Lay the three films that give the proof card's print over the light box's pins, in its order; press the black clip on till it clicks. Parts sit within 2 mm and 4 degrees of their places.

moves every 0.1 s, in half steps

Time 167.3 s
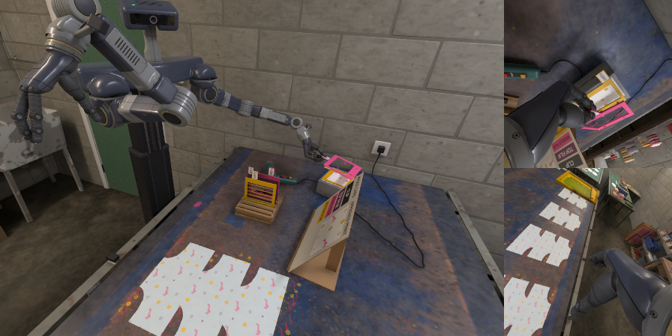C531 R408553368514599497448505414096t515488623i521606624m504606625r487607622l472604602e448559427 L606657544577513438512401494000t515459625i525448626m507447624r490457556l478458551e495609592

hold
L497496497
hold
hold
L497498500
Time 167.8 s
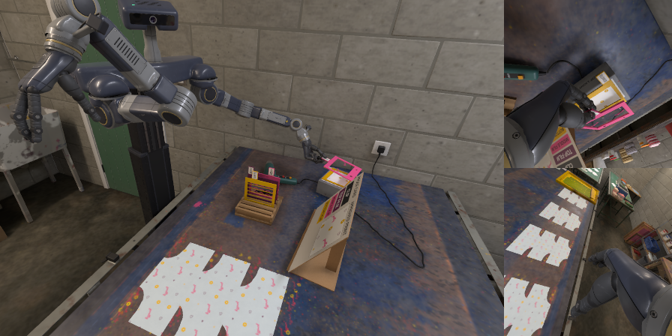C531 R408553368515599496448505414096t515488623i521606624m504606625r487607622l472604602e448559427 L606658543578513438512401494000t515459625i525448626m507447624r490457556l478458551e495610592

L497496500
hold
L496496498
L496496498
Lt508457473
hold
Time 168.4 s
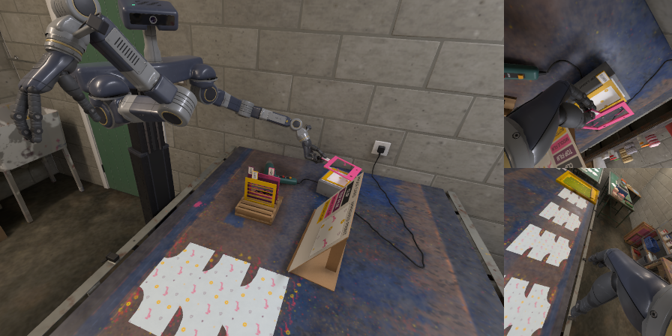C531 R408553368514599496448505414096t515488623i521606624m504606625r487607622l472604602e448559427 L606658543578513438512401494000t515459625i525448626m507447624r490457556l478458551e495610592

L499504499499500501500
L500518497
L502524496499500501500
L501522499497498503500
L499516499
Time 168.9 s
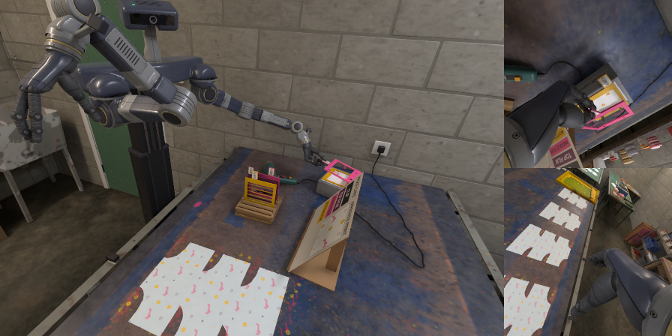C531 R408553368514599496448505414096t515488623i521606624m504606625r487607622l472604602e448559427 L607663543578514439514401495000t516459625i525448626m507447624r490457556l478458551e497612589

hold
L497498500
hold
hold
L499506501501500499500
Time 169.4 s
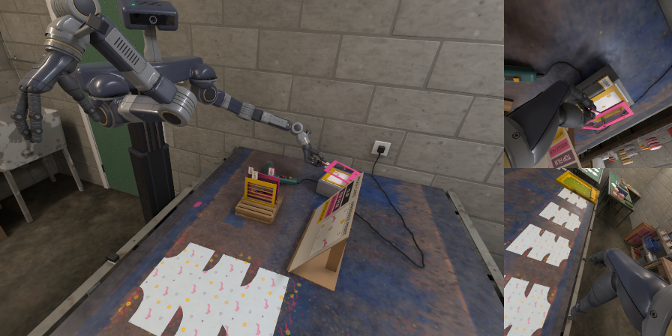C531 R408553368515599496448505414096t515488623i521606624m504606625r487607622l472604602e448559427 L607664543578514439514401496000t516459625i525448626m507447624r490457556l478458551e497612588

L499514501
L497520500501500499500
L497524500500500497500
L494528500496500496500
L496528501495498494500
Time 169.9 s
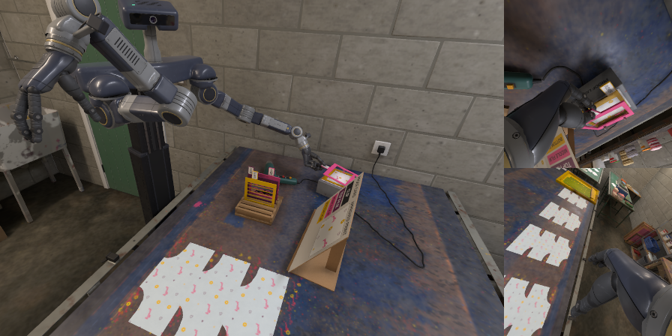C531 R408553368514599496448505414096t515488623i521606624m504606625r487607622l472604602e448559427 L607670543578512439512401496000t516459625i525448626m507447624r490457556l478458551e496616586

L496516501
hold
L497498500
hold
L497500500t506466482i494519491m498514493
L497512500503502503500t502488496i498507498m499505498
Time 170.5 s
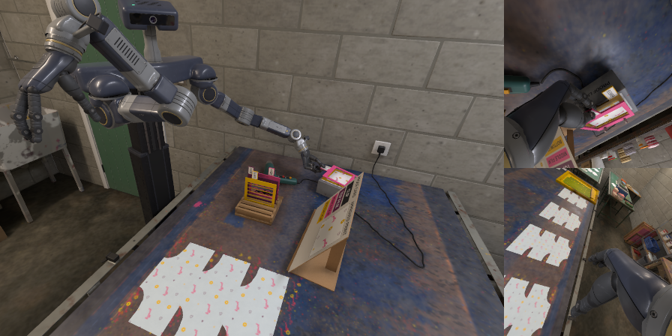C531 R408553368515599496448505414096t515488623i521606624m504606625r487607622l472604602e448559427 L607673543579510439511401497000t516460625i525448626m507447624r490457556l478458551e496618584

L497522500504502504500t500501500i500499500m499499500
L497516500503500503500t499502500i500498500m499498500
Lt500503499i500494500m500497499
Lt500503499m500496499
Lt500510499i499489499m500489499r500502504l501502502
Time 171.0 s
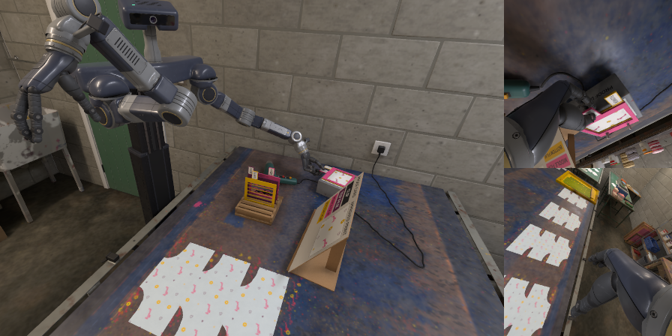C531 R408553368514599496448505414096t515488623i521606624m504606625r487607622l472604602e448559427 L607677543578513439513401495005t516463624i525442626m507443624r490457556l478458551e497618582

Lt499508500i499493499m499491501r500501504l501503503
Li499496499m499495501r500502507l501502506
L494498502t500501500m499501501
L476496516r500500504l500500503
L454494527501502501500r500500502l500500502
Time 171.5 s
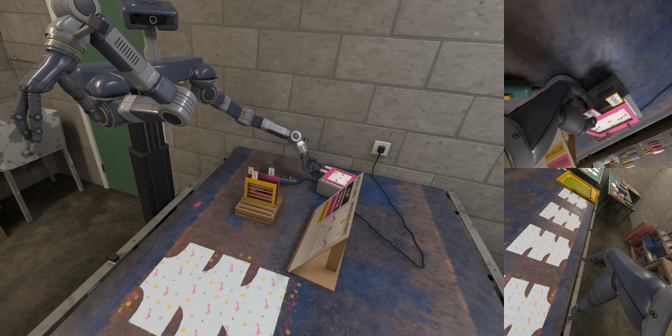C531 R408553368514599497448505414096t515488623i521606624m504606625r487607622l472604602e448559427 L605677545578513439513401495019t515470624i524436625m506436625r490459563l479461557e495619585

L434480522505510509500r500500502l500500502
L420468507510518515500
L423464491514524519500r500500502
L432464478516526524500l500500501
L440462468517526522500
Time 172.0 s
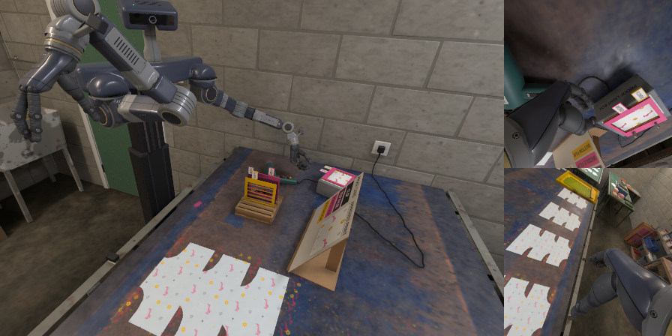C531 R408553369515599496448505414096t515488623i521606624m504606625r487607622l472604602e448559427 L586670545564531429526405482019t515470624i524436625m506436625r490459566l479461559e487611598

L443464465519528521500
L444464464520528520500
L443464463519528518500
L443464463519528518500
L444464461520528517500
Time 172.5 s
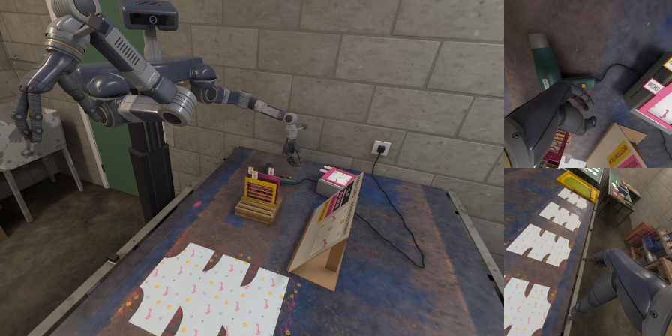C531 R408553368514599496448504414096t515488623i521606624m504606625r487607622l472604602e448559427 L569662535537554424535416458019t515470624i524436625m506436625r490459566l478461560e493597600

L446466460522528515500
L446466460523528514500
L446466460522528513500
L444468461522528513500
L444468461523528511500
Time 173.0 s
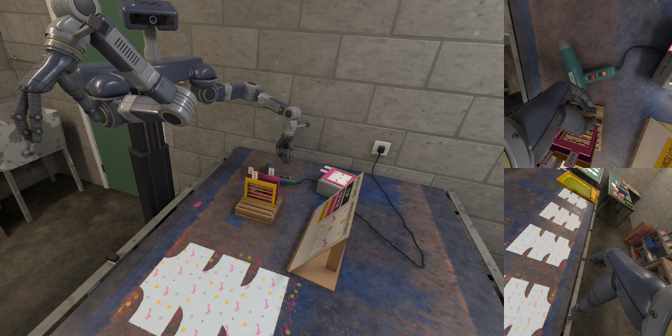C531 R408553368514599496448504414096t515488623i521606624m504606625r487607622l472604602e448559427 L554654524509573432531433432019t515470624i524436625m506436625r490459566l478461560e503585594

L444468461524528508500
L444468461524528508500
L446468460524528508500
L446468460525528507500e536474441
L444470461525528504500
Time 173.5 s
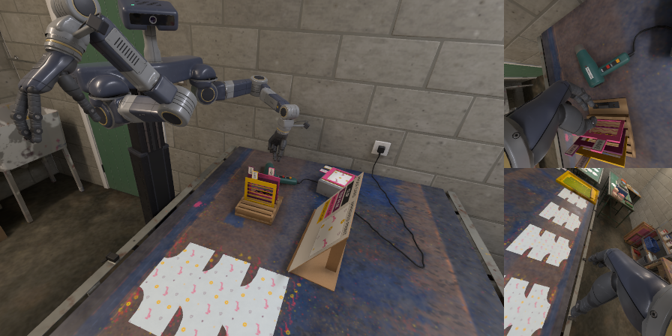C531 R408553368514599496448504414096t515488623i521606624m504606625r487607622l472604602e448559427 L538646514487587452514454413019t515470624i524436625m506436625r490459566l478461560e513575581

L443470460525528504500
L444470461525528504500e529460424
L444472461524528503500e522440416
L443474460524528500500e515436409
L443474460524528500500e509446404
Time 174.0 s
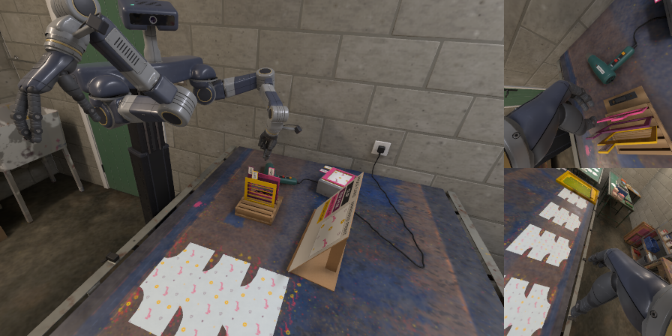C531 R408553368514599496448504415096t515488623i521606624m504606625r487607622l472604602e448559427 L523638504475595480490476403019t515470624i524436625m506436625r490459566l478461560e520562560

L444478461524528500500e503460401
L446488463523526499500e496468399
L448500466521524497500e489470400
L460516476516520497500e491492420
L475526484510512499500
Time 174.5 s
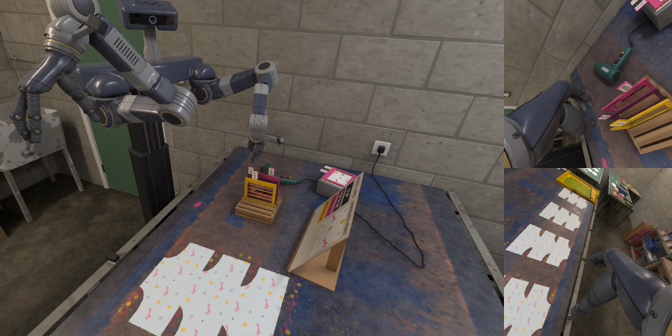C531 R408553368515599497448505414096t515488623i521606624m504606625r487607622l472604602e448559427 L509637495475597506466497406019t515470624i524436625m506436625r490459566l478461560e519553534

L488520495
L497506503500502500500
hold
hold
hold
